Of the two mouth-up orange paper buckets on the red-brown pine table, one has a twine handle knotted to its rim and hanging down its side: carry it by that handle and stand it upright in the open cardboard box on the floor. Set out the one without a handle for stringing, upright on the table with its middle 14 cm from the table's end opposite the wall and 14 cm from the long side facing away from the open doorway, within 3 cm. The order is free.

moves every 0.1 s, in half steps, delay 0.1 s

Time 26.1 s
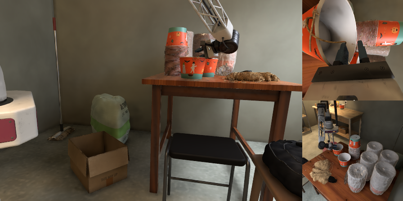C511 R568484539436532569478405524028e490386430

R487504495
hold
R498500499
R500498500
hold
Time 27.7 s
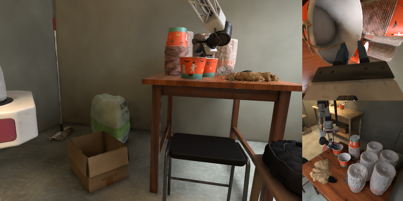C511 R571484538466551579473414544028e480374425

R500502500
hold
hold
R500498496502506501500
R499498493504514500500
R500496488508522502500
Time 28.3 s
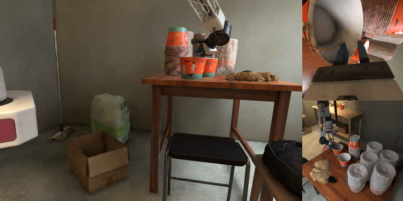C511 R571484538469551580475414545028e479373424

R501492487510526503500
R500492484510530503500
R497492485511532501500
R496494482511534501500
R496494482511532501500
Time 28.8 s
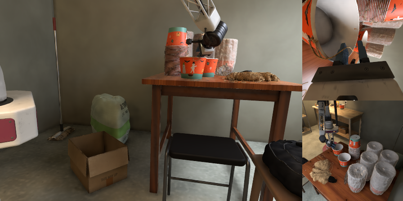C511 R571482534490543590488410542028e472369419

R498494483511530501500
R497496485509526500500
R498496487507520499500
R498496492505514498500
R497500496503508499500
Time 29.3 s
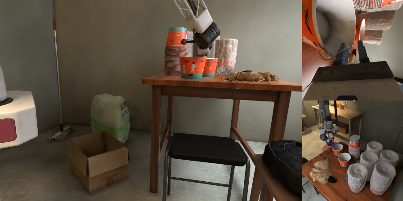C511 R570481530511535593498407536028e464366414

R500498500
hold
hold
hold
R501500503499494502500
R502502505496486503500
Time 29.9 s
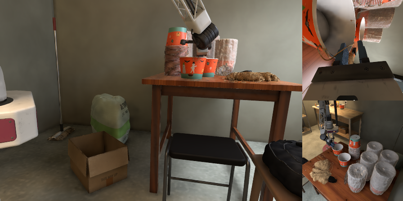C511 R570481530514535593498406535028e463366414

R502502508494478503500
R502502508494472503500
R502504508494468503500
R503504511492466502500
R502502513492464502500
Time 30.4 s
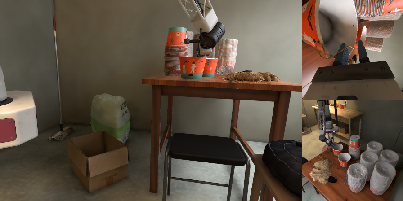C511 R571482532493539592493408539028e470368417

R502500513495464502500
R503500511496466500500
R501502510496466500500
R501500510496468500500
R502502508496472500500
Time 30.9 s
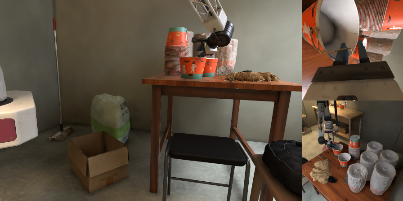C511 R571482535465544583481410540028e480373422

R503500506498478499500
R502500505500484500500
R501500503500492500500
hold
R500500500
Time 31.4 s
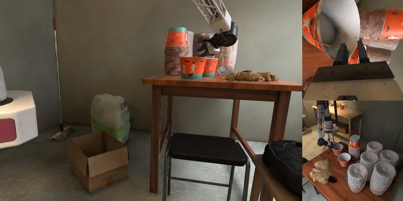C511 R572482536451546574474411537028e485377426

hold
hold
R500500500500500500472
hold
hold
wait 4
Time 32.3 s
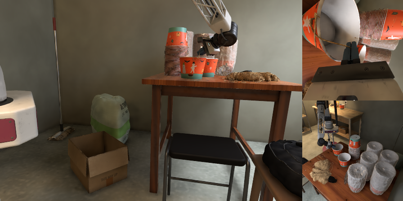C511 R572482536451546574474411537000e485377426

hold
R494494503498496499500
R483484506497488498500
R472472509493482496500
R464464512486478492500
R464462512480482487500
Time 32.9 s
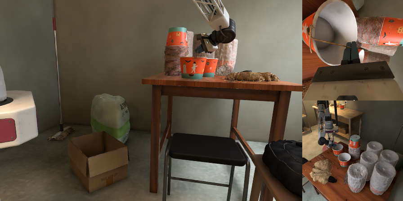C511 R567478538445550568468413538000e483376427

R470470509475490479500
R476480505472496476500
R482482504472500473500
R482480504472500473500
R486476504472500473500
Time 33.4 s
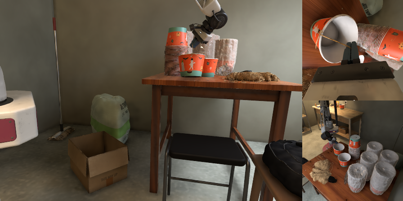C511 R560472539454574549450433554000e474366428

R492472502471500475500
R495472502471500475500
R502464501472500473500e467480507
R505456503472500473500
R511458501472500476500
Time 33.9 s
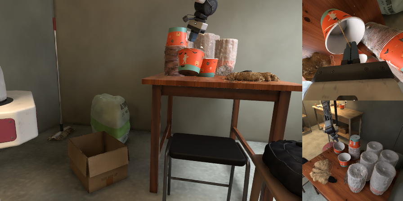C511 R559463540475593528437463568000e465357430

R511458501474500476500
R508464502478500478500
R506474501484500484500
R503484502489500491500
hold
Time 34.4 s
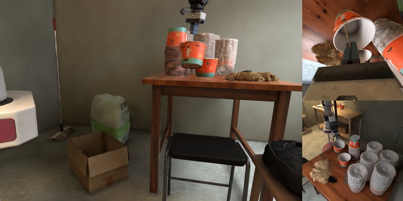C511 R561454540492599509432488573000e460354432

R500500500
hold
hold
hold
hold
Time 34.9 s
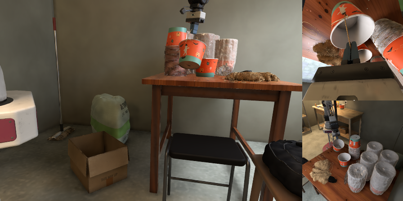C511 R561454540493599507432490573000e459353433

hold
hold
hold
hold
hold
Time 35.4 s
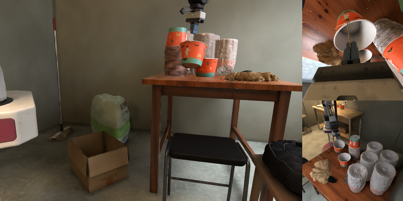C511 R561454540493599507432490573000e459353433

hold
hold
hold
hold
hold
